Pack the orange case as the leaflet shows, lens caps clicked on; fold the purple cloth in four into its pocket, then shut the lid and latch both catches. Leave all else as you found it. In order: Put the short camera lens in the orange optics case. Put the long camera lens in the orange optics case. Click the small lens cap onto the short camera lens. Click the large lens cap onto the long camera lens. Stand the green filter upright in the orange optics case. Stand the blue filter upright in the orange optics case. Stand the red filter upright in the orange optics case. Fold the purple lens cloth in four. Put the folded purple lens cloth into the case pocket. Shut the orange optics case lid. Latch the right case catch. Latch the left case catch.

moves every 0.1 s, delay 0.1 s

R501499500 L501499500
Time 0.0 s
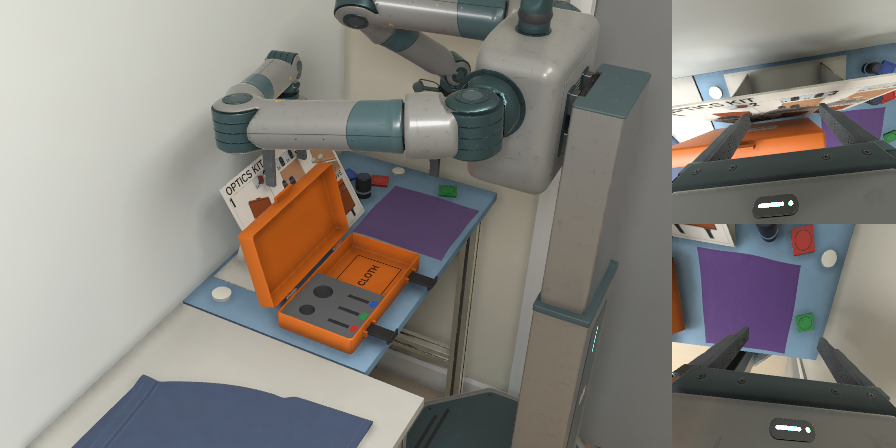C535 R572803745500600500548500588128e514681716 L471780698500600500548500588128e457701615

R501497500 L501496500
R501490500e500489500 L501490500e500492501
R501481499e500480500 L502480500e500482501
R502471499e500471500 L502471500e500473501
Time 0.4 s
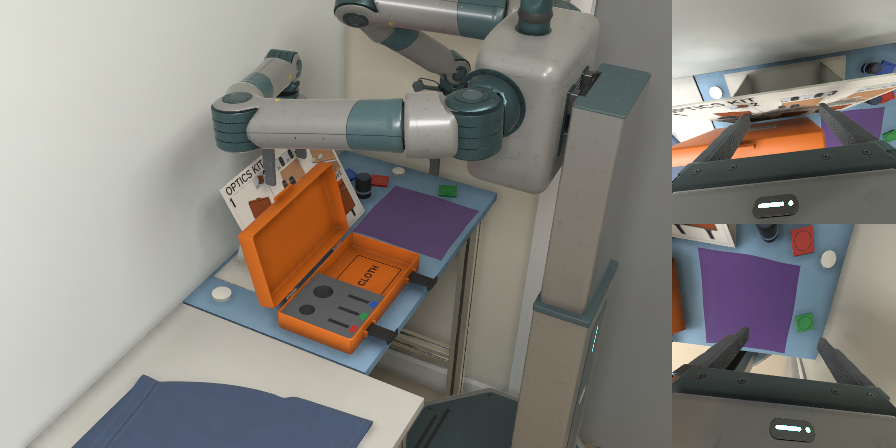C535 R572801745500600500548500588128e515680715 L471778698500600500548500588128e457701615

R502466499e500465500 L502465499e500469501
R502464500e501463500 L502464499e500468501
R501467500e501465500 L501466500e500470501
R501474500e500473500 L501473500e500474502
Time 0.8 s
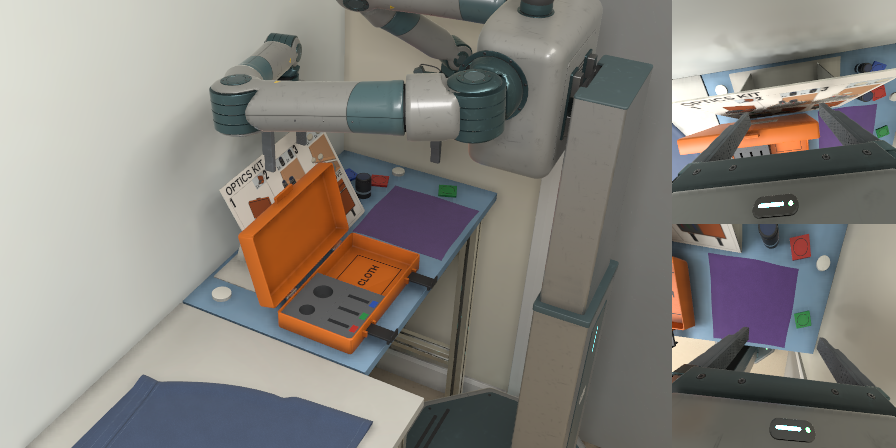C535 R572791745500600500548500588128e515671715 L471768698500600500548500588128e457692615

R501484500e500483501 Le501483502
hold
hold
hold
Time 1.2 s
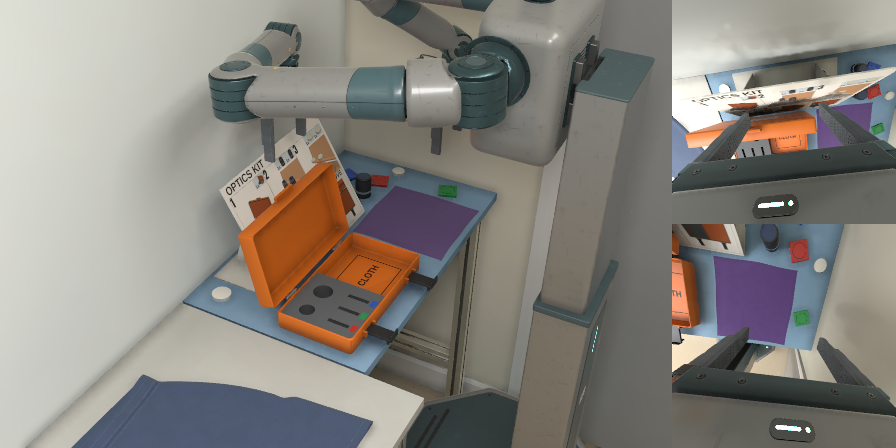C535 R572786745500600500548500588128e515664715 L471763698500600500548500588128e457685615

hold
B499500501
B495502508
B488506520
B478511535
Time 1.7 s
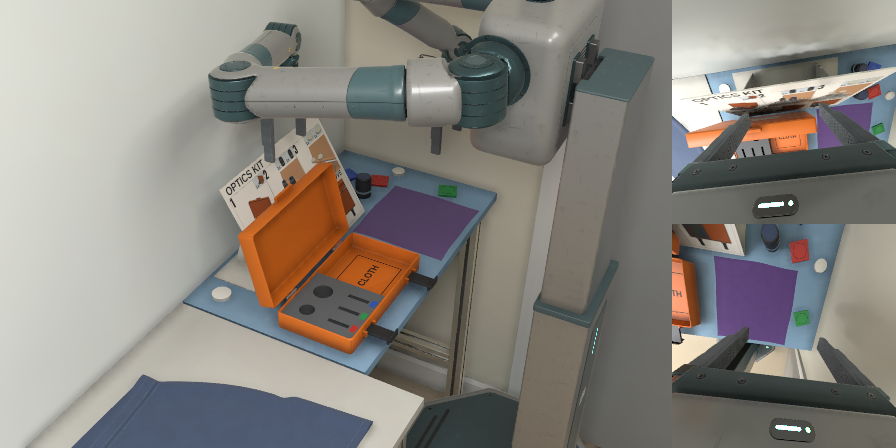C535 R571786745500600500548500588128e514664714 L471763697500600500547500588128e458685613

B468515549
B461518561
B455520570
B452521575
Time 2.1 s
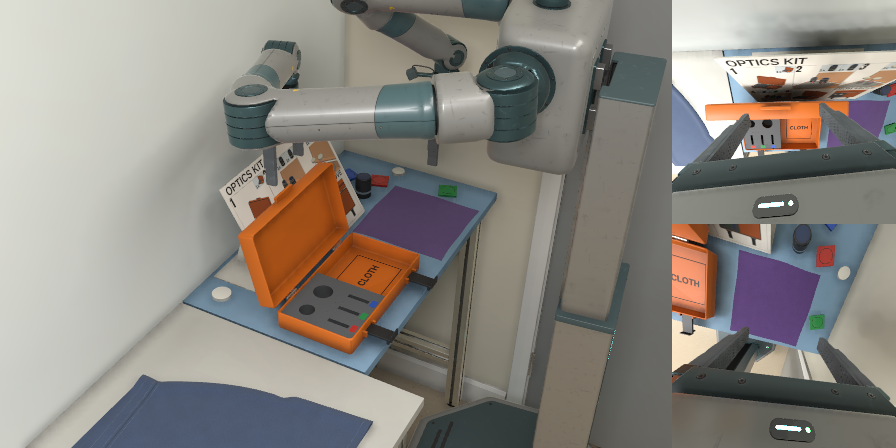C535 R566786729500600500536500593128e513664691 L473763668500600500536500593128e470684583

B450521577
B451521576
B454520572
B459518565
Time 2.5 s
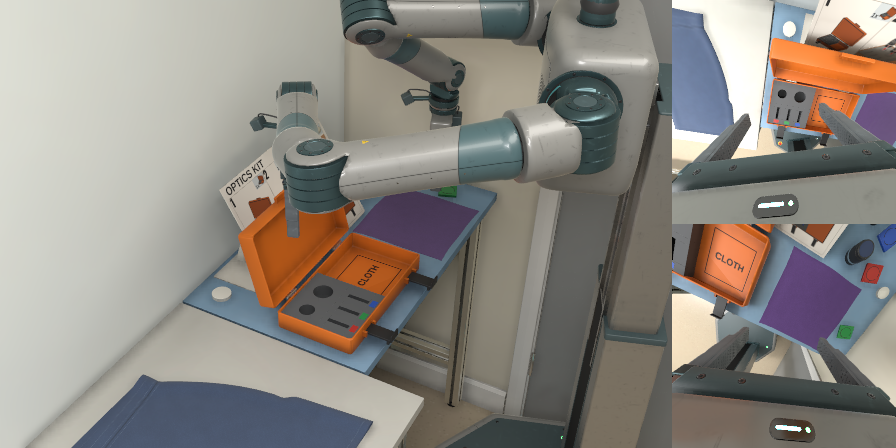C535 R562786701500600500515500599128e519664653 L484763621500600500515500599128e500685539

B466515555
B474512542
B484508527
B493503512
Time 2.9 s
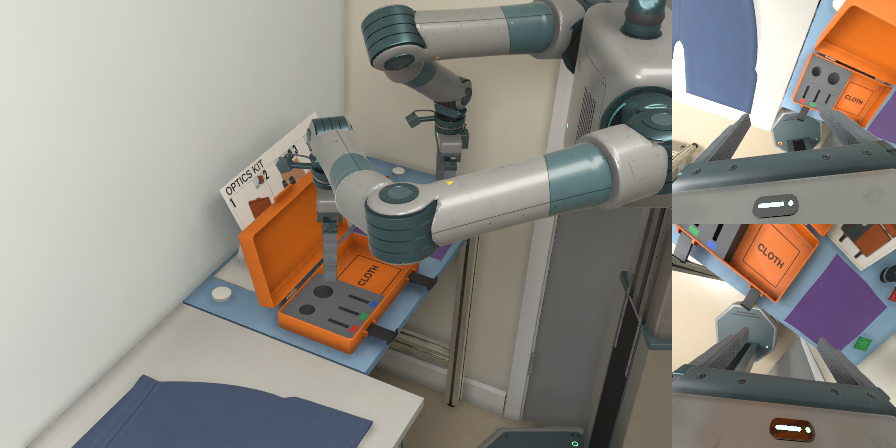C535 R563785680500600501499499600128e528664627 L499763589500600501499499600128e527685511

hold
hold
hold
hold
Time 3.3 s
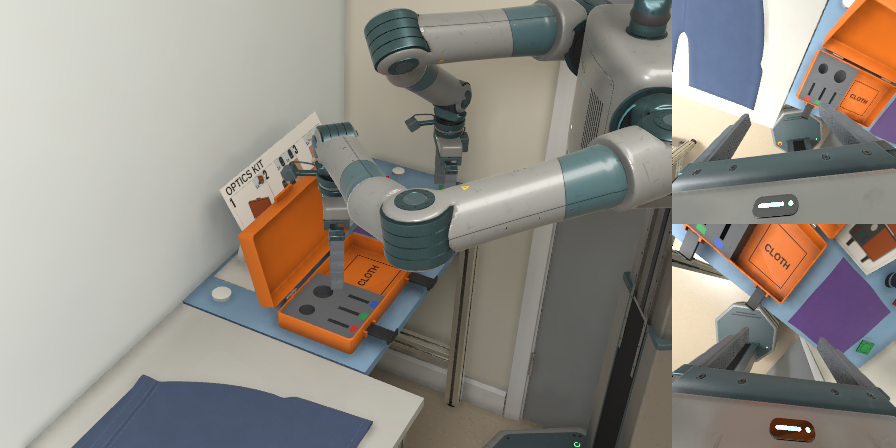C535 R562786679500600500497500600128e529664624 L500763587500600500497500600128e531685508

hold
hold
hold
hold
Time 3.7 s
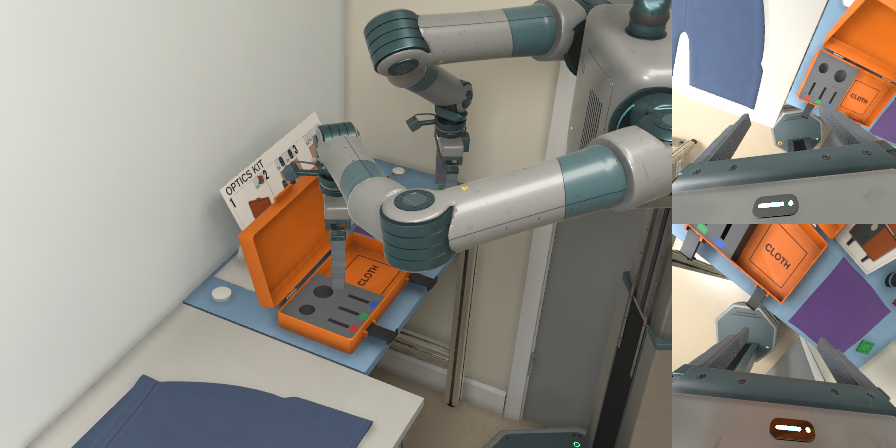C535 R563786678500600500497500600128e529664623 L501763586500600500497500600128e531685507

hold
hold
R502499500
hold
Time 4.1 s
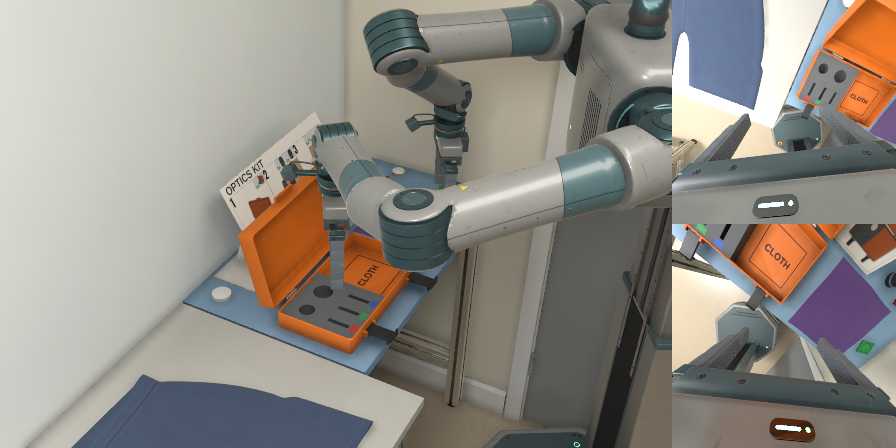C535 R563786678500600500497500600128e529664623 L501763586500600500497500600128e531685508

hold
R498499530507496494500 L523499482499490492500
R495497561515491488500e495494512 L545499465498479483500
R492491587522488484500e494496517 L565498452498470476500
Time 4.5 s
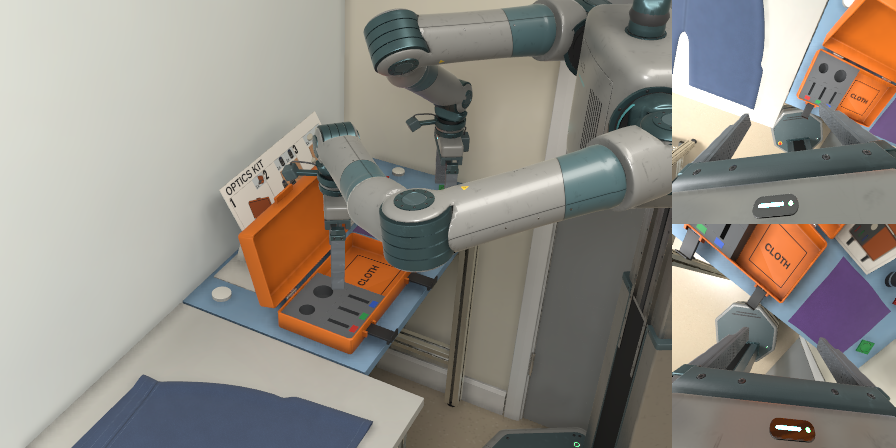C535 R563786679501600501496499600128e529664624 L502763585501600500495500600128e531685507

R491484597526487483500e494498517 L574496451497467473500
R489475600528487484500e495501514 L577494456497466472500
R487469600529487485500e495503512 L578492463497466471500
R485462598530487486500e496506511 L577491471497466470500
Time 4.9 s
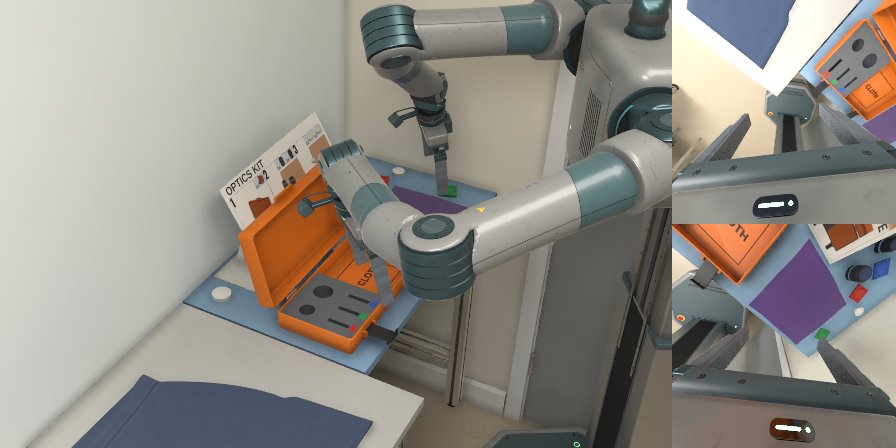C535 R560783706516595525482478596128e527663629 L522763571526596502464507593128e539687492

R484456596531487487500e496507511 L574489478498466469500
R482450593531487487500e496509509 L571488485498467469500
R481444590532488488500e497520502 L567486491498467469500
R478438585533488488500e501543490 L563484497498467469500
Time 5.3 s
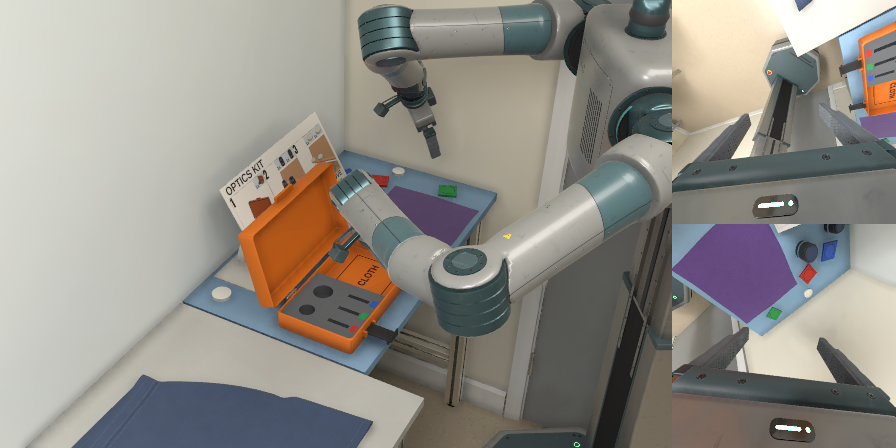C535 R555771735524580555465454582128e526665633 L544760563552584515438525575128e549691479

R476433581534487489500e506566480 L558483502498466469500
R474428574534487489500e511584477 L551483508499466469500
R472422567535487489500e515593481 L544481511499466470500
R468416559536487489500e520599488 L536481515499467470500
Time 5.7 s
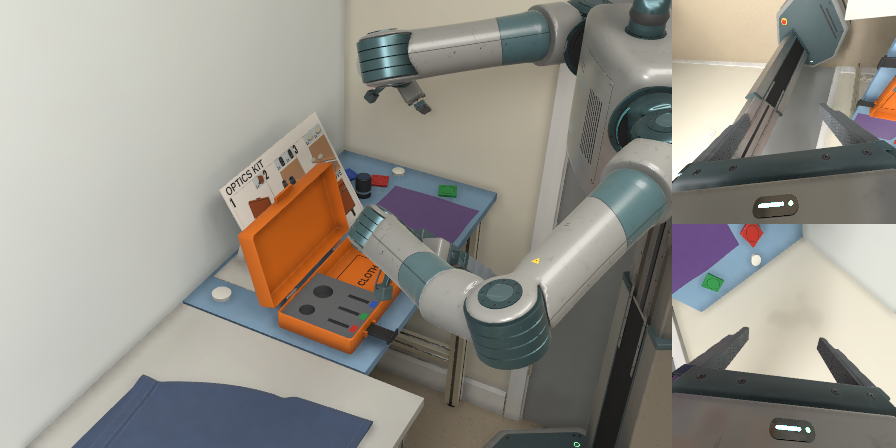C535 R548751761524554581449436558128e526678630 L563756563567566535427548549128e560695467

R465413552537486488500e524602497 L529480518499467470500
R462409543538486488500e530607507 L521480520499467470500
R460407534539485488500e535609519 L514481520499466470500
R457405523540485487500e542611531 L505483520498466470500
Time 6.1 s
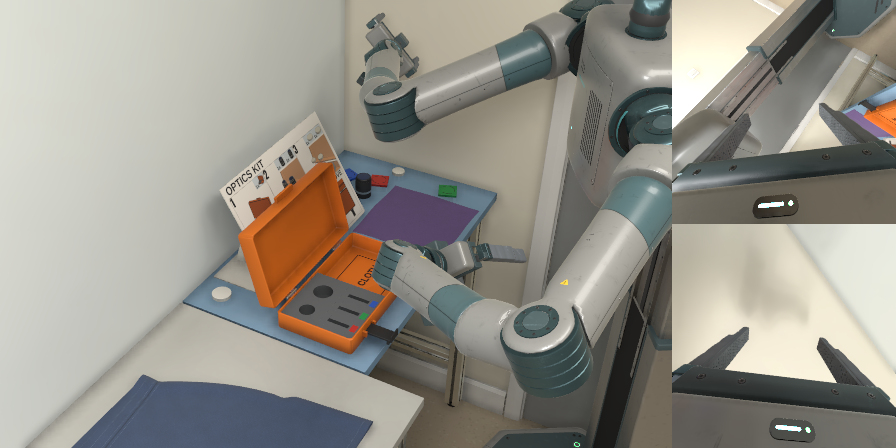C535 R538726778517518597435428524128e531705629 L573750567568544559433571523128e572698459

R454405512541485487500 L498485519498466470500
R451407499541485486500 L491487518498467470500
R450411487541484486500 L484489516498467470500
R449417474542484485500 L478492513498467471500
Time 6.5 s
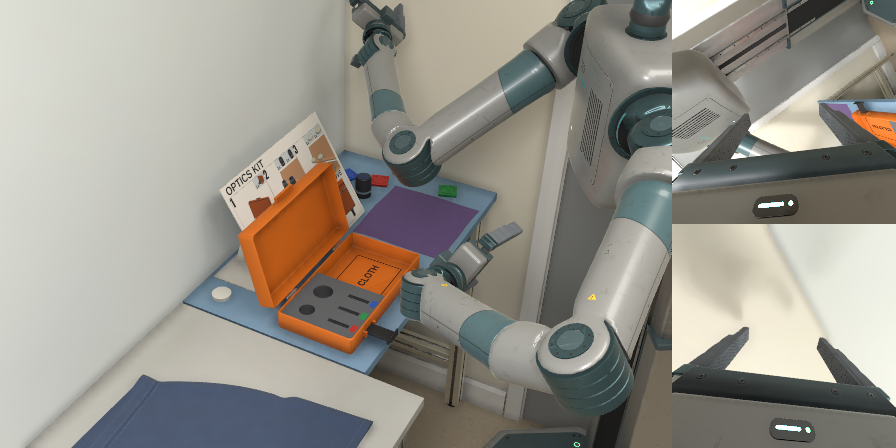C535 R525696784502476597425435486128e542736640 L573745573554526580455589501128e583700453

R449423464542484485500 L472495509497466471500
R449431453542484484500 L467499505497466471500e526497488
R450439445541485484500 L463501501496466471500
R452450436541485484500 L459506496496466471500
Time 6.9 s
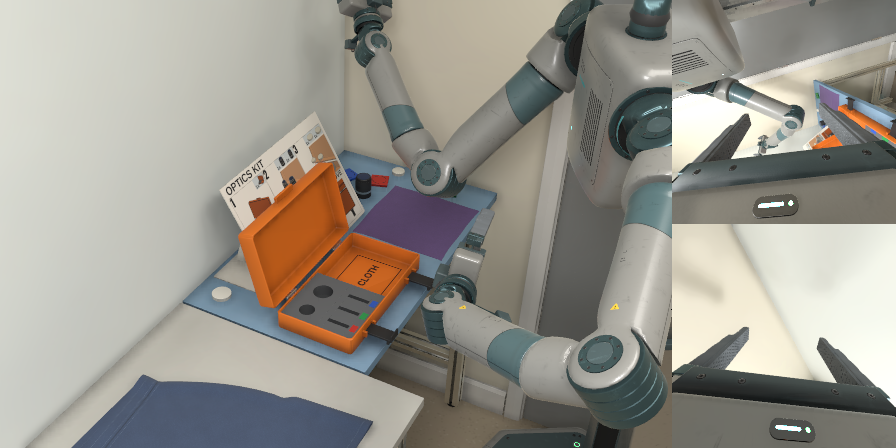C535 R509671775482439577422461451128e560759664 L565743576529515595487598488128e592700449

R453459430541485483500 L456509491496466471500
R456469424541486483500 L455513486496466471500
R459478420542486482500 L454516481497467471500
R463488418542487482500 L455519476497467471500
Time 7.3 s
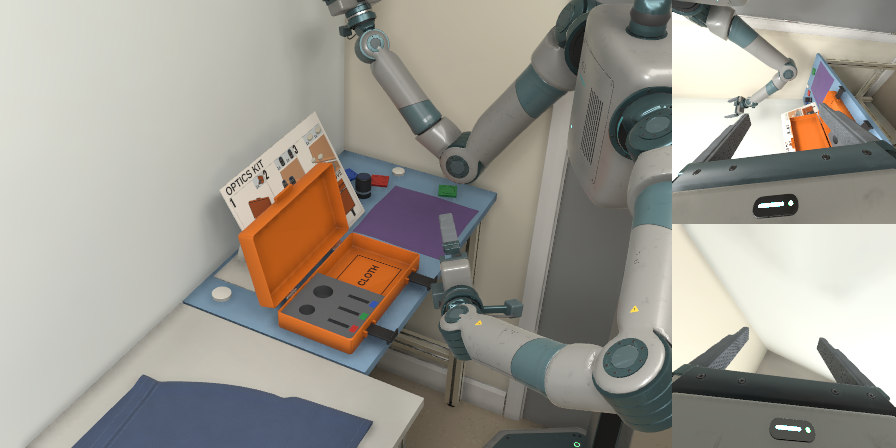C535 R495657755461418543427499432128e579766697 L552746574498515599523596486128e599699446

R466497417542488482500e545454606 L455522471496466472500
R470507417541489482500 L457525467496466472500
R473514418542490483500 L459527462496466472500
R477521420542491483500 L463530458497466471500
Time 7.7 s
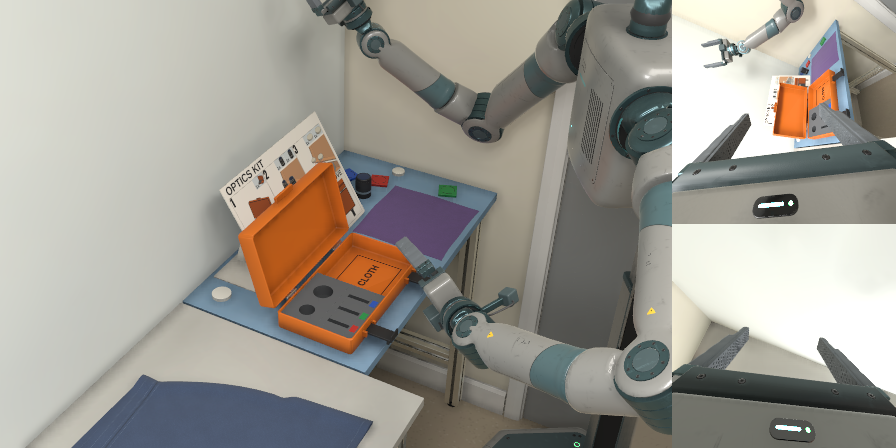C535 R483654730443418501439541432128e593756728 L537752566470524592555583497128e604698444

R480526423543492483500 L467531454497466471500
R483532428543494484500 L472532451497466471500
R486536432543495485500 L477532449497466471500
R502500503499500500500 L507491512500506506500
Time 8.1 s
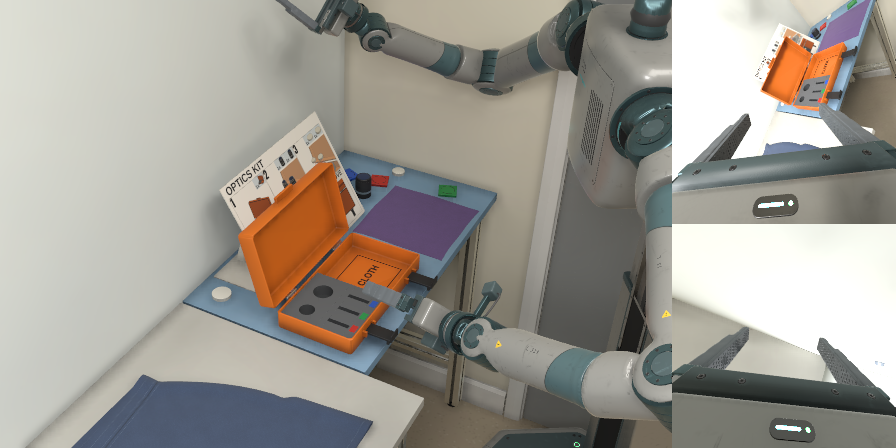C535 R477659709433432469452571449128e598738747 L526762552449539577576562519128e610697443

R501502504 L515482529
hold
hold
hold
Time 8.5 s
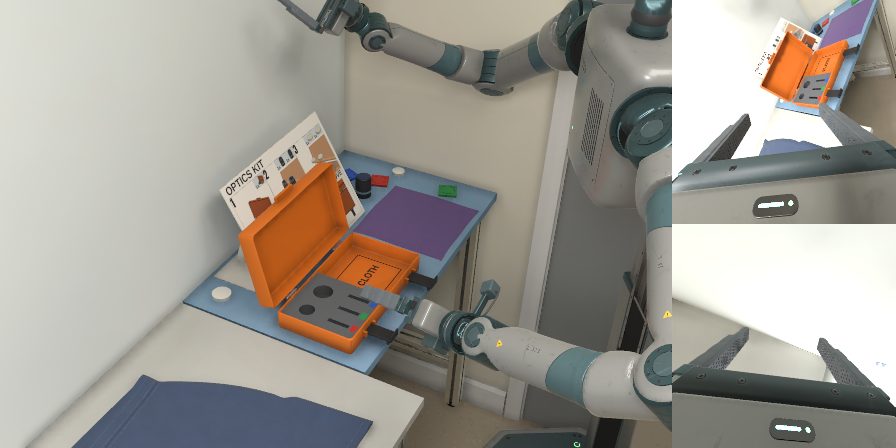C535 R477659710433432470452571448128e599739747 L527760554450538578574565516128e609697443

R502499499
R500504497502500499500
R497514490504502498500
R492530481508504495500
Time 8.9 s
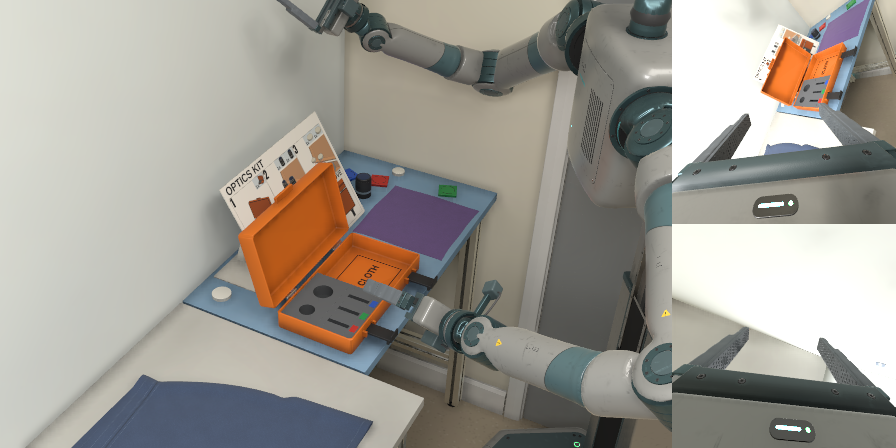C535 R477660710433432470452571448128e599739747 L527760555451537579573566515128e609698443

R488547470512507493500
R486566458517509490500
R485582446522511487500
R488597435527512486500
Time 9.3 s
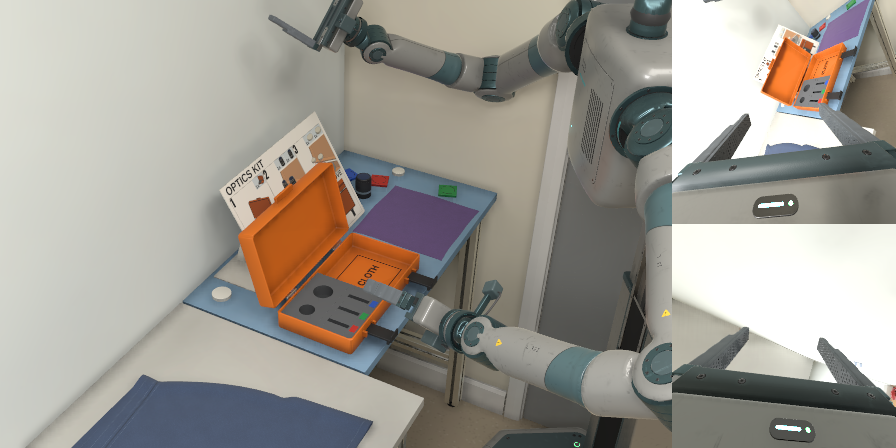C535 R473672702427440467454579459128e599743744 L527760555451537579573566515128e609698443

R493608427532513485500
R501618422536513484500
R511622418540512484500
R522622417544510485500
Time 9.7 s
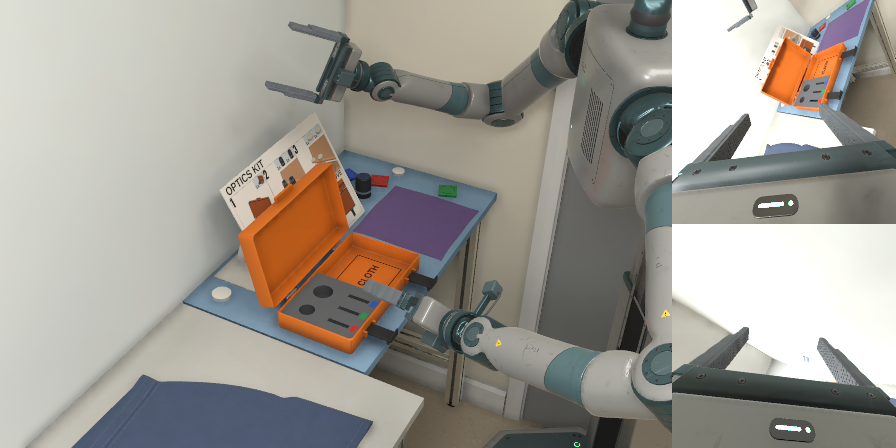C535 R470704681415463463463593492128e604755733 L527760555451537579573566515128e609698443

R533618417546509485500e531541446
R542611420548507486500e535540441
R551601425548505486500e538537436
R557589432548503487500e541532435
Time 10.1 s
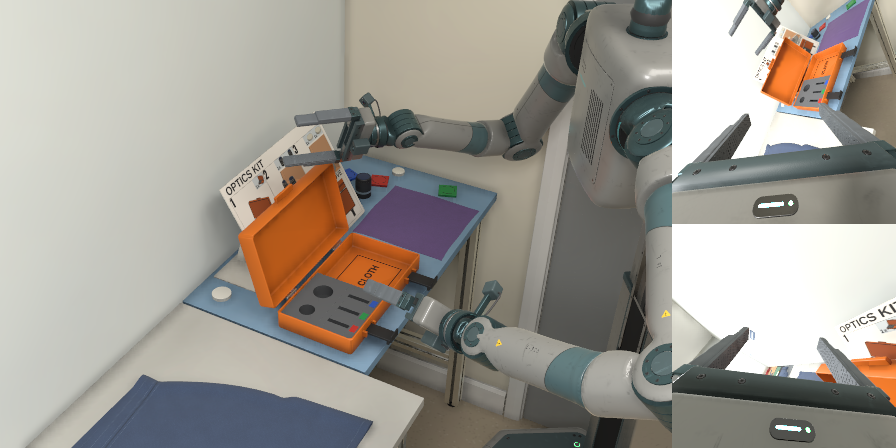C535 R478741655407495463480589540128e613769716 L527760555451537579573566515128e609698443

R562577440546502487500e542527435
R565564449544501487500e543522435 L501499501
R566551458541500487500e542517435
R565539467538499486500e540512437
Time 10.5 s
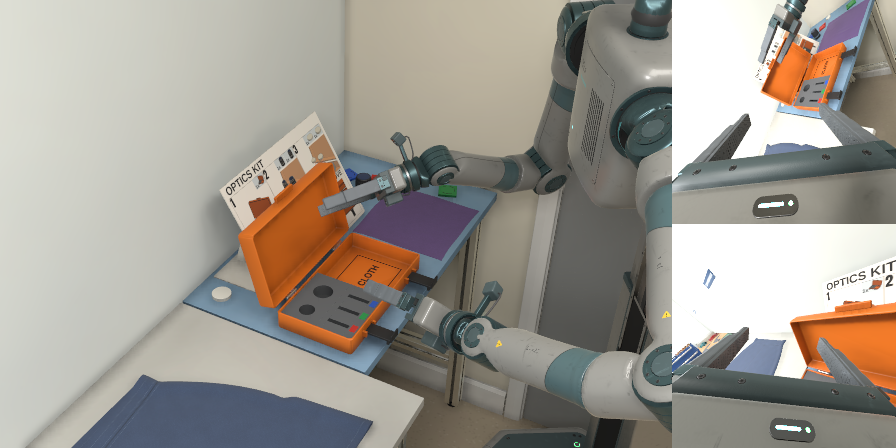C535 R496767635407525472492560579128e627778696 L527760555451536579573566515128e609698443

R562529474535498486500e538508440
R558521481531498486500e534504444
R553515487526498487500e531501450
R547511491522499488500e527499456
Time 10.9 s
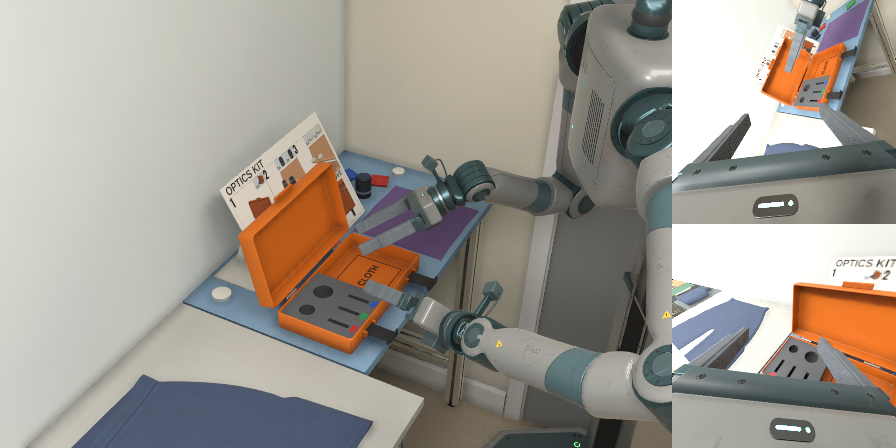C535 R515778625413546485497526597128e640781677 L527760555451536579573566515128e609698443

R540507495517499489500e522498463
R533504497513499491500e517497469
R524502499509499493500
R515501499
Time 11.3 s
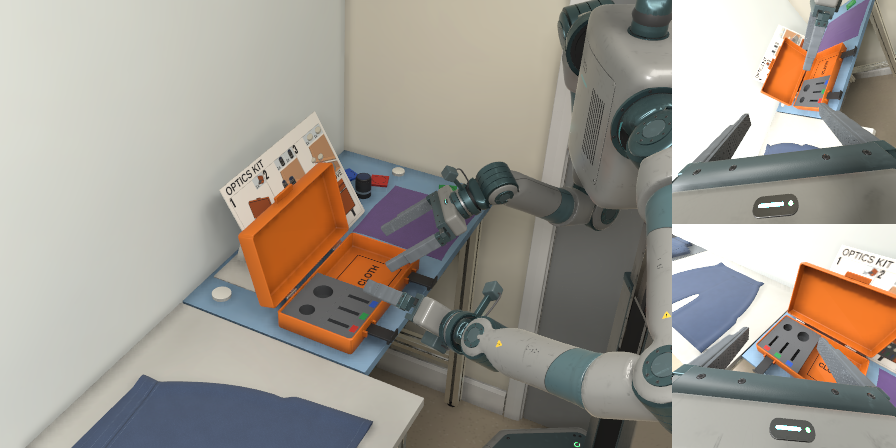C535 R528781623419558495497505600128e648781665 L527760555451536579573566515128e608698443

R508500500503500498500
hold
hold
hold
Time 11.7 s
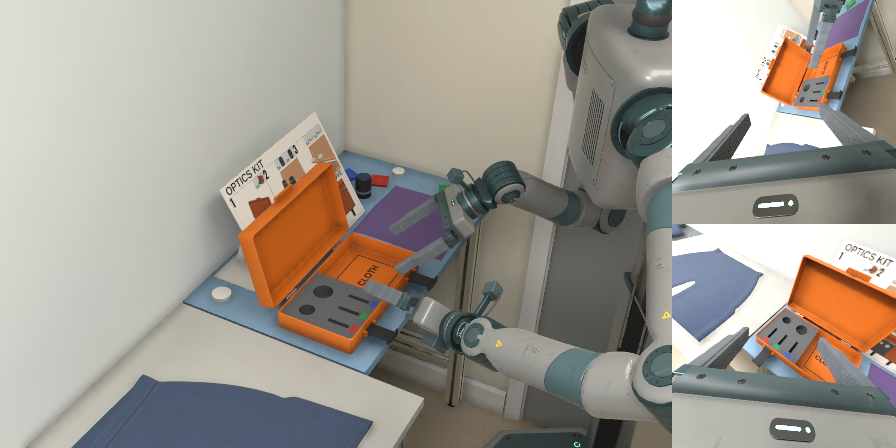C535 R532782622421561497497500600128e649780662 L527760555451536579573566515128e608698443

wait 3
R501499502
hold
R502499502
hold
hold
R501499501
hold
hold
L501500501500500499500
L499502502500499498500
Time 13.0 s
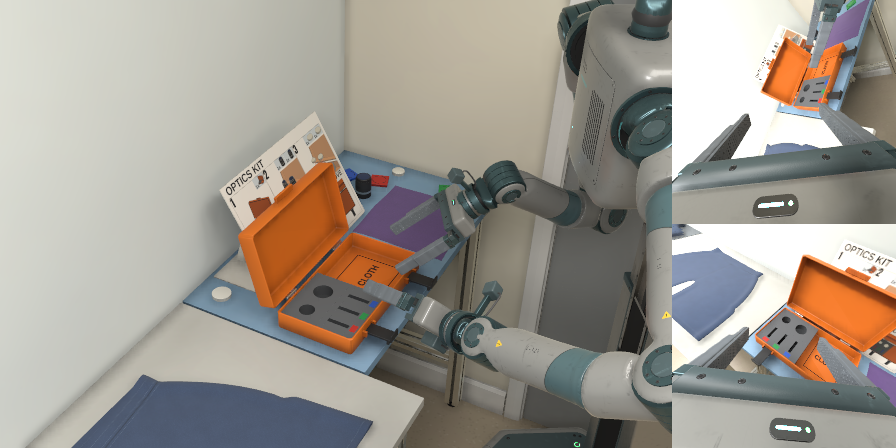C535 R532781623421562498497500600128e650780662 L527760555451536579573566515128e608698443

L496505503500496495500
L492510505501493492500
L489515506501490488500
L486520506501487485500
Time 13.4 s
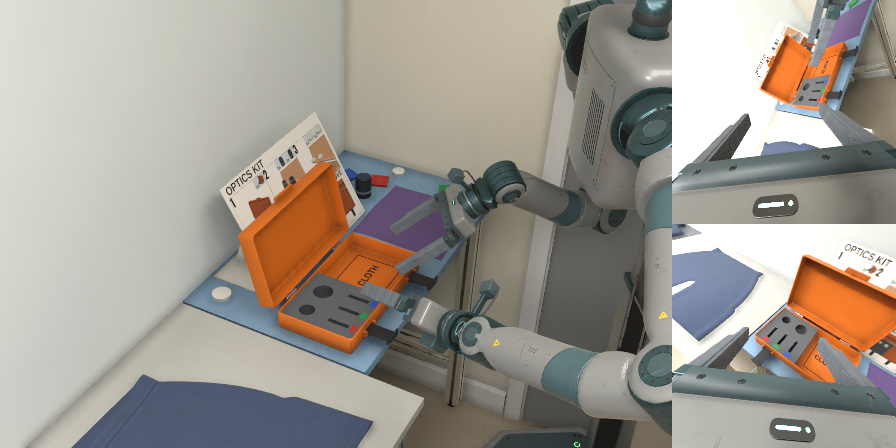C535 R532781623421562498497500600128e650780662 L526761555450538578576563517128e607698444

L484525507501484482500e481516509
L483529507501481479500e477518512
L483531508501479476500e474520514
L484534508501476474500e473523516
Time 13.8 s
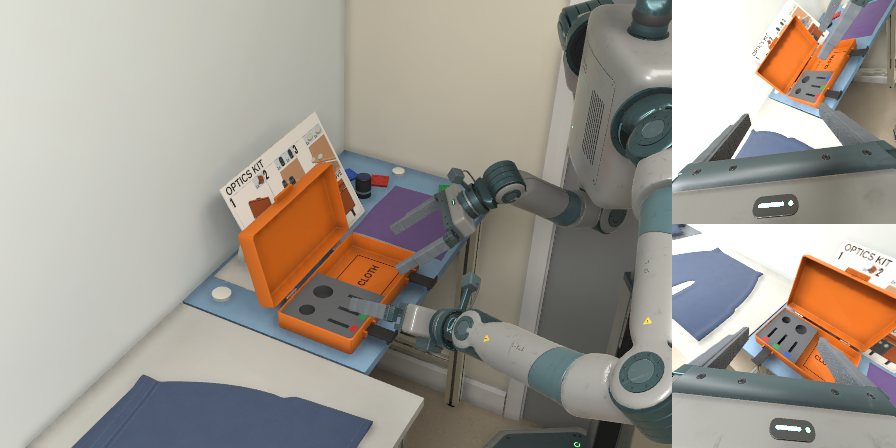C535 R532781623421562498497500600128e650780662 L521769557447546571582548530128e602704446

L488536508501473473500e472526519
L491538507501471472500
L495537506501469472500
L499537506500468472500e472530525
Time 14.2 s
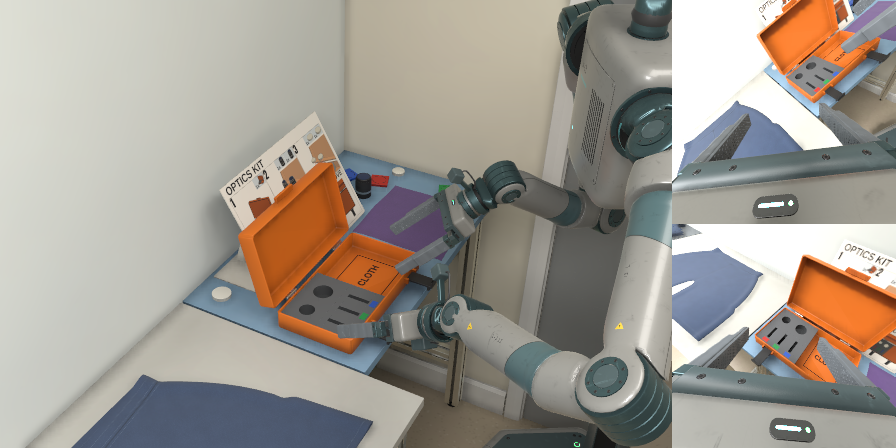C535 R532781623421562498497500600128e650780662 L516780559445561557581524553128e594711452

L504535505500467473500e472530528
L509532505499466474500e472529530
L513529504498466476500e473528531
L516524503496467478500
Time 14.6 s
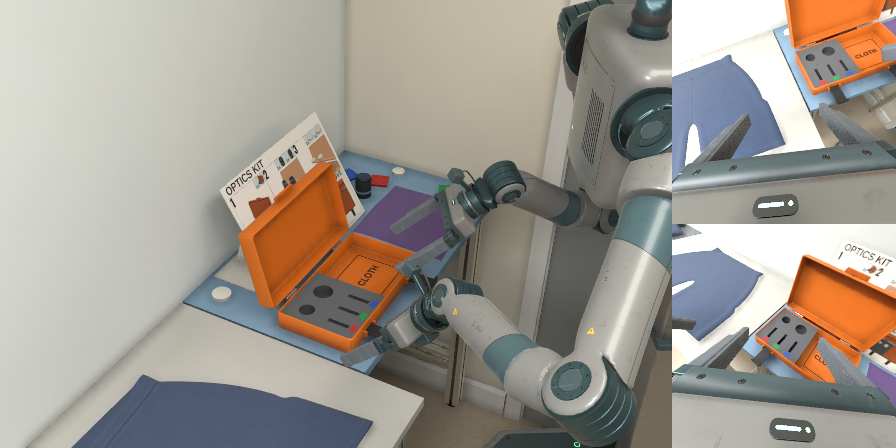C535 R532781623421562498497500600128e650780662 L516791561448576539562502579128e585720460

L519521502495469481500
L521516501495471483500
L521513500495473485500
L520509500495475487500e483518526
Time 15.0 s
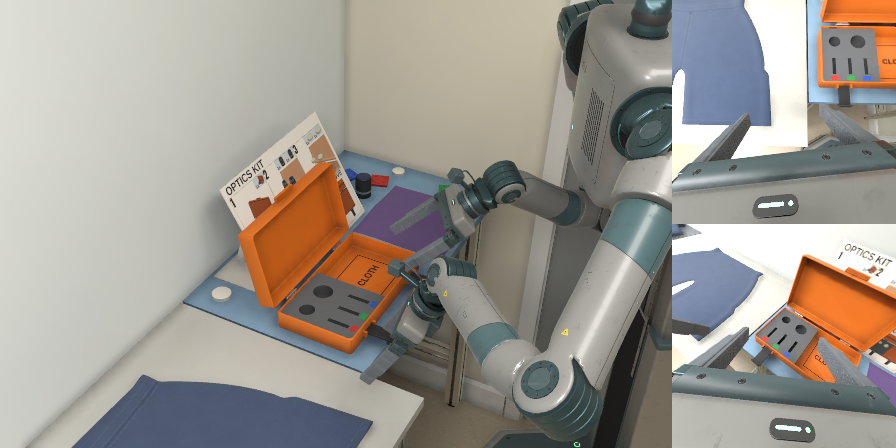C535 R532781623421562498497500600128e650780662 L521799561457588520531494595128e579729469

L519506499495478489500
L517504500495481492500
L514501500495485494500
L512500500496489495500
